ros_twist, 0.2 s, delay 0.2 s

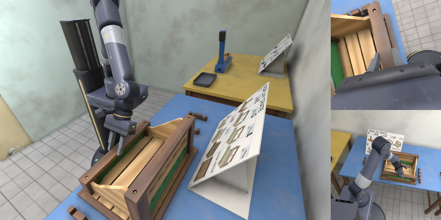R 366 -359 850, -2 -50 -87, -100 2 1, 35. Base. Camera 733 -621 1293, -41 72 -56, 88 48 -3

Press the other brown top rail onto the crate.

twist: {linear: {x: 0.006, y: -0.008, z: 0.000}, angular: {x: 0.00, y: 0.00, z: 0.00}}
gripper: {position: 0.053}
cmd_vel: {linear: {x: 0.000, y: 0.000}, angular: {z: 0.00}}
